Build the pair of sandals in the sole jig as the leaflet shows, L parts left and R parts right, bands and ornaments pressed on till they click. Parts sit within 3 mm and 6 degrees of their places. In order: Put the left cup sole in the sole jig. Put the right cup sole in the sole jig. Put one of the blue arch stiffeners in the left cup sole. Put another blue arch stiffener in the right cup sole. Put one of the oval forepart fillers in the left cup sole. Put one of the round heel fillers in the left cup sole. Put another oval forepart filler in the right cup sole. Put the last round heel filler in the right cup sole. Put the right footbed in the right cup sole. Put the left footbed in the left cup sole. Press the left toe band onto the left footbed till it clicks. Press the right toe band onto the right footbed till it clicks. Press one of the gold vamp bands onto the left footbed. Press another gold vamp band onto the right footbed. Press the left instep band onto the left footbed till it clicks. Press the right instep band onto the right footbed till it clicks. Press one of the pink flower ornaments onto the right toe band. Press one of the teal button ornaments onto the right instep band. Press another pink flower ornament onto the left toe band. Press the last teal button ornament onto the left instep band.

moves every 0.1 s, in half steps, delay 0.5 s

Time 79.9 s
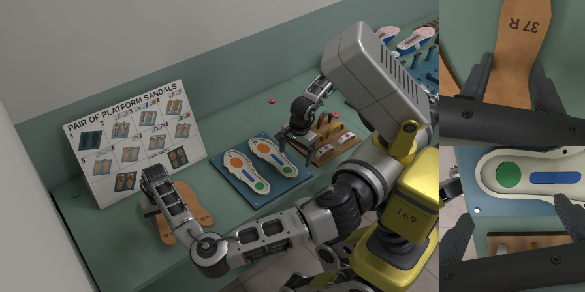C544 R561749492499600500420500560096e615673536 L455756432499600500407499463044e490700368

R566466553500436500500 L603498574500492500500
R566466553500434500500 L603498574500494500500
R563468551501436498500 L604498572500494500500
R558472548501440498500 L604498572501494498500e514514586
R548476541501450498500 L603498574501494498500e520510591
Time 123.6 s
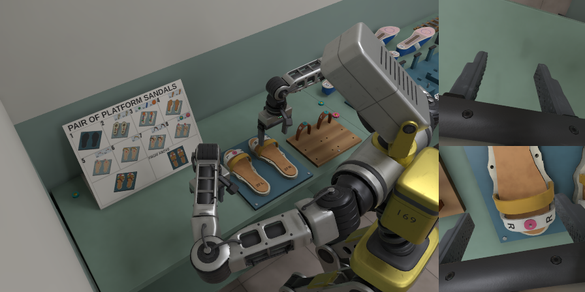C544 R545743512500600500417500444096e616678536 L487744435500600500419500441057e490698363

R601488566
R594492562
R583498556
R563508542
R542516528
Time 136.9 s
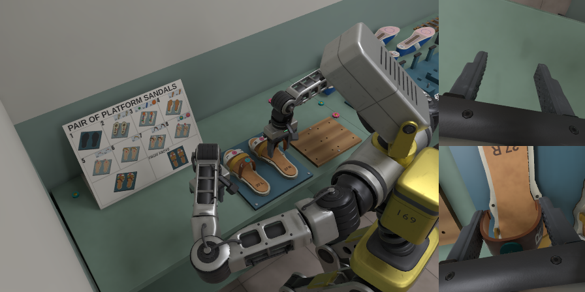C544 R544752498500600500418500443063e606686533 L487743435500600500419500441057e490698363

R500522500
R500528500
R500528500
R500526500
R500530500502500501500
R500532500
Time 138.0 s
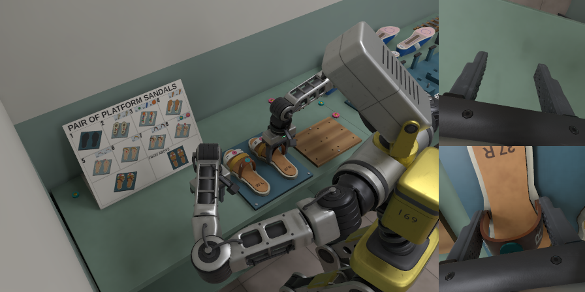C544 R544757498500600501417500444063e605688533 L487743435500600500419500441057e490697363

hold
hold
R500500500
hold
hold
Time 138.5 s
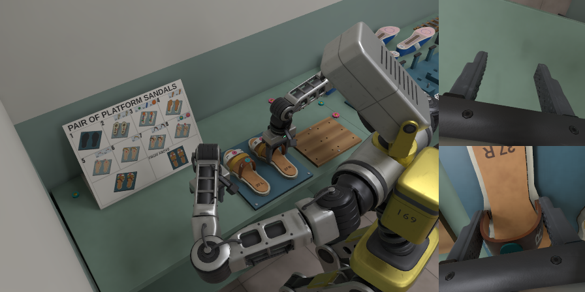C544 R544757498500600501417500444063e605688533 L487743435500600500419500441057e490698363

hold
R500500500500500500514
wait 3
R500496500
R500482500
R502462501
R504434505500502500500
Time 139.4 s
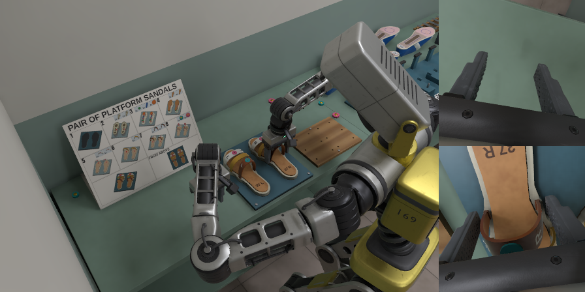C544 R544757498500600501417500444077e605687533 L487743435500600500419500441057e490697363

R511414513500506500500
R534410533500514500500
R558426556498522499500
R578464574498528499500
R588500584500532500500
R591522588501534498500
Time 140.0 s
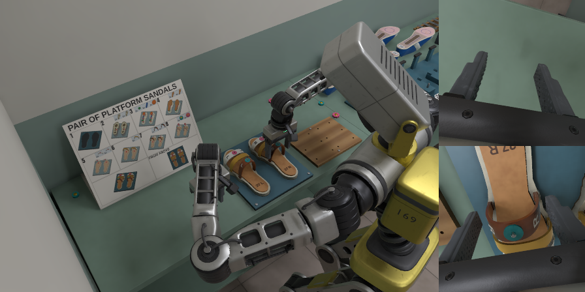C544 R545746499500600501416500445077e608681534 L487743435500600500419500441057e490697363

R592528586499534497500e608512503
R590530585500534500500e609510494
R590530585500534500500
R592532586500534500500
R589532587500532500500
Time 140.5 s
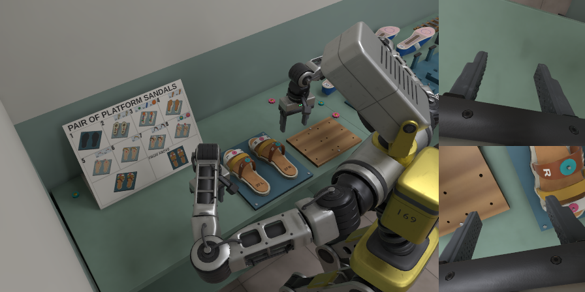C544 R563735516499600501406500466077e635679540 L487744435500600500419500441057e490697363

R589530587501532498500
R590530585501532498500
R582530578500532500500
R572530568500528500500
R549530548500518500500
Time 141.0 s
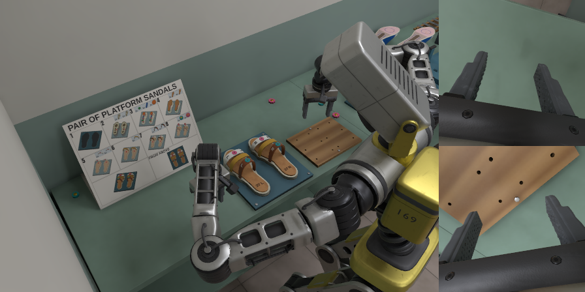C544 R588744539499600500400499498077e662682535 L487743435500600500419500441057e490697363

R528528527501510498500
R512518511
hold
hold
hold
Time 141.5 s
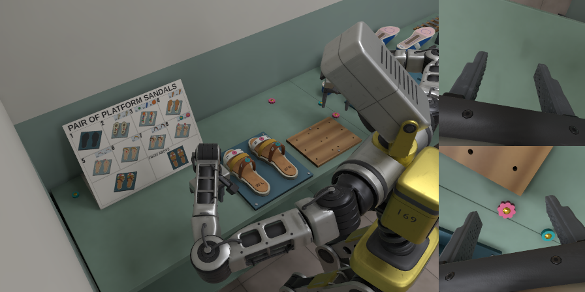C544 R610752560500600500403500525077e674685530 L487743435500600500419500441057e490697363

hold
R497514501500500500464
R497528501
R499536502
R499538502
R498534499
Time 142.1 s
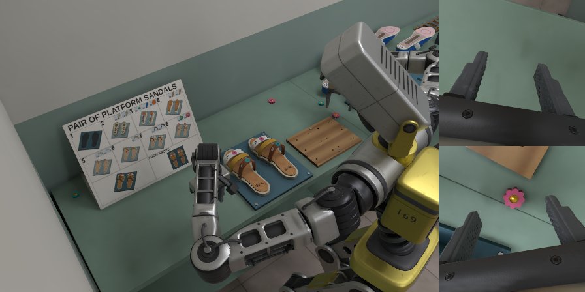C544 R612755562501600500404500528077e674685530 L487743435500600500419500441057e490697363

R500524500
R500512500
R500504500
hold
hold
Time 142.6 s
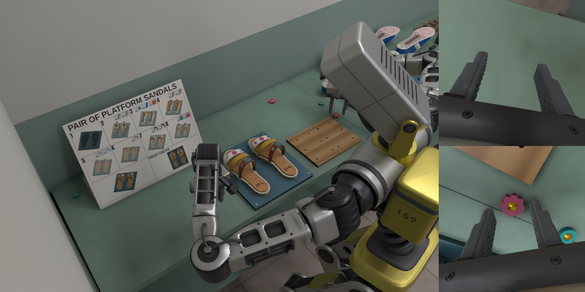C544 R612763562501600500404501528041e672687531 L487743435500600500419500441057e490697363

R500500500499500502460
hold
R500500500500500500500
hold
R500490500
R500474500
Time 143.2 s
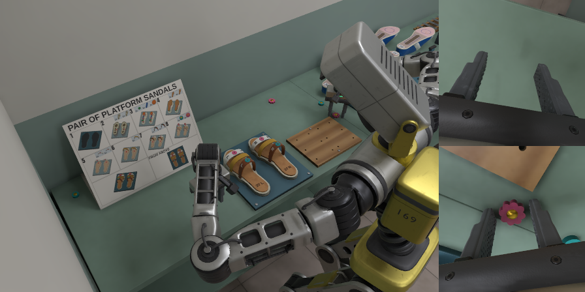C544 R611765562500600500404500528041e672687531 L487743435500600500419500441057e490697363

R483466490500498500500
R450468470500492500500e476490514
R419470452501486498500e452490524
R403472441501482498500e436492528
R395476434500482500500e424492529
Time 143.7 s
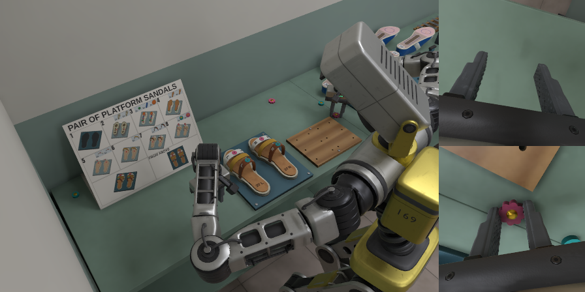C544 R612764562500600500404500528027e673687530 L487744435500600500419500441057e490697363

R393476433499482502500
R392476435499482502500
R392474435500480500500
R392474435500480500500
R394474436500482500500
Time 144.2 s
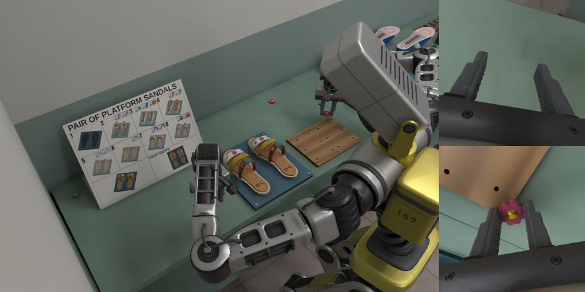C544 R593756552501600501401501517027e659684536 L487744435500600500419500441057e490698363

R394474436499482502500
R394476436499482502500e389488481
R397478438500482500500
R404482442500484500500
R422492452499486502500
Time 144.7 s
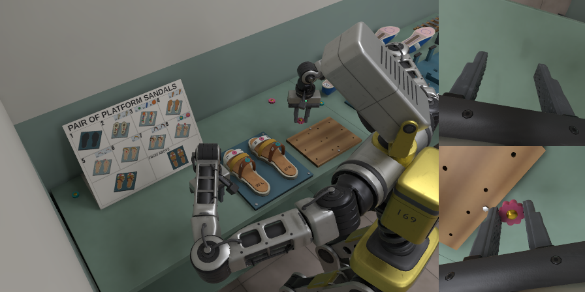C544 R564749534501600500400501500027e632683540 L487743435500600500419500441057e490698363

R447506468499490502500
R471512482
R488508493502498501500
hold
hold
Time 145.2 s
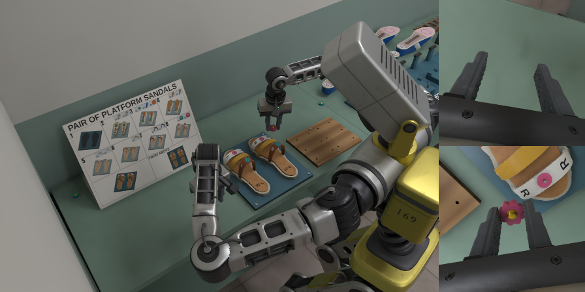C544 R537743518501600500401501484027e605681533 L487744435500600500419500441057e490697363

hold
R502512501
R500522500
R500526500
R500524500
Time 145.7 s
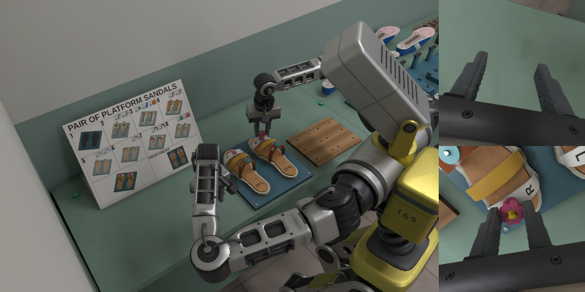C544 R531745514500600501402500480027e601682531 L487743435500600500419500441057e490697363

R500522500
R500520500
R500520500
R500518500498500499500
R500512500
R500506500
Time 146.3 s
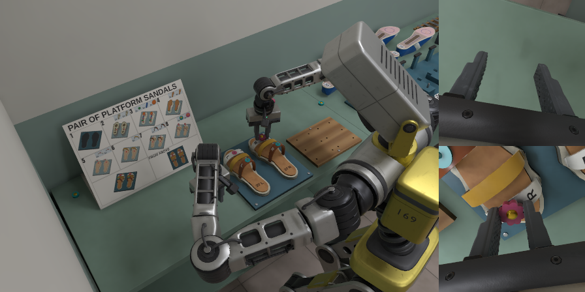C544 R531750514500600501402500480027e601685530 L487743435500600500419500441057e490697363

hold
R500504500
hold
hold
R500500500
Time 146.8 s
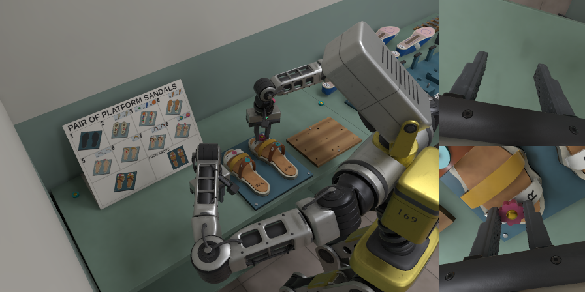C544 R531750514500600500402500480027e601685530 L487744435500600500419500441057e490697363

hold
hold
hold
R500500500500500500513
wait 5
R500494500
R500480500
R509470509500502500500
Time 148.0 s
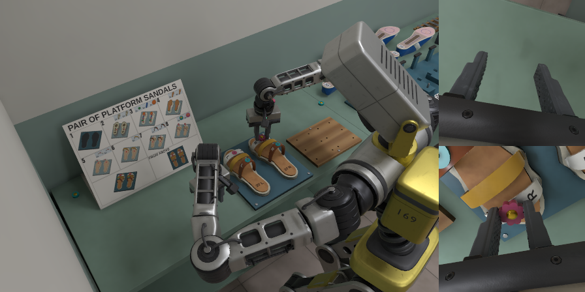C544 R531750514500600500402500480032e601685531 L487743435500600500419500441057e490697363

R534470533500506500500
R561478559500510500500
R580494579500514500500
R590510589498514499500
R593518591498514499500
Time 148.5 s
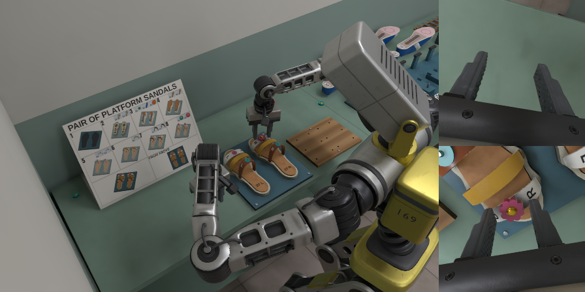C544 R532746515500600500402500481040e602683531 L487744435500600500419500441057e490697363

R593520591500514500500
R592520590501516498500
R592520590501516498500
R592520590500514500500
R593520591500514500500e566500496
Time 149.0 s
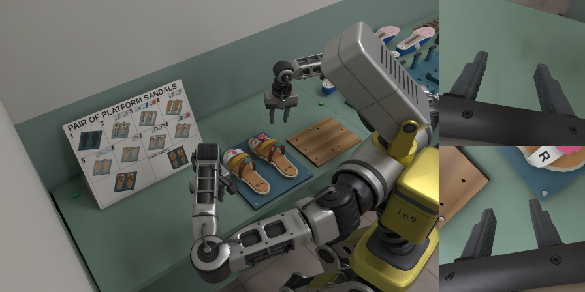C544 R553745536500600500400500492040e625683539 L487744435500600500419500441057e490697363

R593520591500516500500
R591518588500514500500
R585518582501514498500
R572516572501512498500
R553512553500508500500
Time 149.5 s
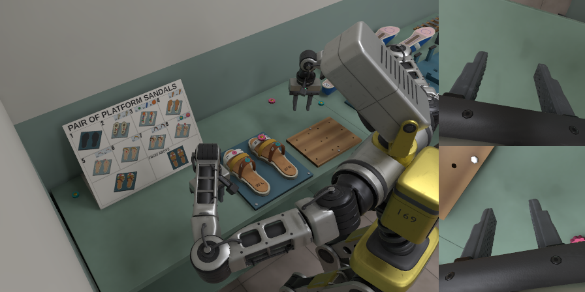C544 R578751560500600500400500506040e646685539 L487743435500600500419500441057e490697363

R534506533500506500500
R515502515
hold
hold
hold
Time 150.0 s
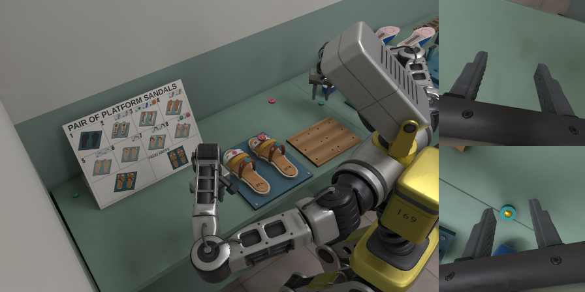C544 R599755580500600499402500518040e655686537 L487743435500600500419500441057e490697363

hold
R497512501502500501495
R496526503
R496534503502498501500
R496536503
R499532502
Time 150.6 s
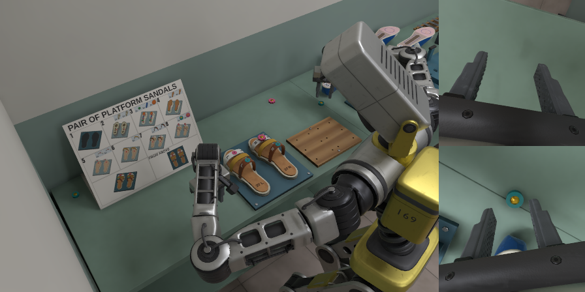C544 R601755582500600499402501519040e655686537 L487743435500600500419500441057e490697363

R500524500
R500512500
R500504500
hold
hold
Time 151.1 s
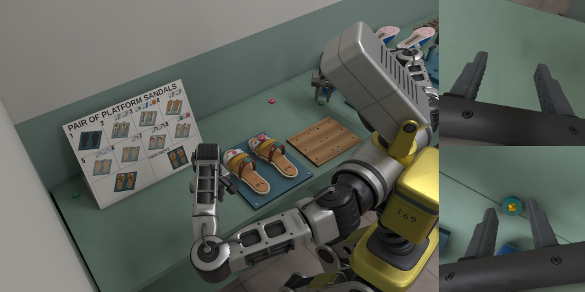C544 R600763582500600500402500518035e654689538 L487743435500600500419500441057e490697363

R500500500500500500465
hold
hold
hold
R500496500
R500482500
